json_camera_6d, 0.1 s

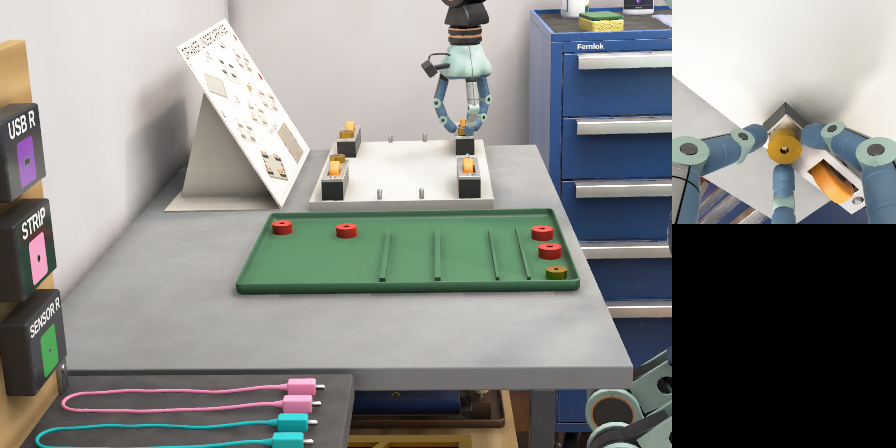R 235 -179 2037, 4 96 29, -16 -28 95, 31, tips 0 -23 147, 21 12 147, -20 11 146. Base. Camera 1238, -4 -96 -28
{"arm": {"position": [0.235, -0.179, 2.037], "rotation": [-0.986, 0.081, -0.143, -0.160, -0.278, 0.947], "gripper": 0.031, "thumb": [0.000, -0.023, 0.147], "index": [0.021, 0.012, 0.147], "middle": [-0.020, 0.011, 0.146]}, "base": [0.000, 0.000, 0.000]}

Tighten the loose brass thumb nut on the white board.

{"arm": {"position": [0.235, -0.179, 2.037], "rotation": [-0.775, 0.205, -0.598, -0.632, -0.201, 0.749], "gripper": 0.030, "thumb": [0.000, -0.023, 0.147], "index": [0.020, 0.012, 0.147], "middle": [-0.020, 0.011, 0.146]}, "base": [0.000, 0.000, 0.000]}
